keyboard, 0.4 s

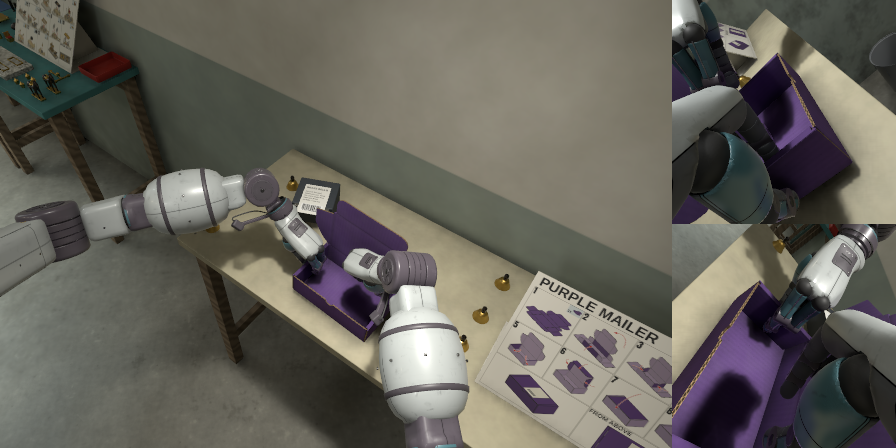R 105 907 615, 22 94 26, -73 -2 68, 19, tips 22 30 154, 22 86 154, 8 54 93. L -37 961 705, 18 98 8, -78 9 62, 0, tips 21 -45 152, 25 -74 154, 9 -56 79. Base. Camera 1809, 2 75 66, 100 -3 0

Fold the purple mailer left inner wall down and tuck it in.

R> d67 r14 s47 e5 l1 x1 L> a9 r70 w14 i1 q1 z19 thumb 0 13 1 index -2 -13 1 middle 0 2 9
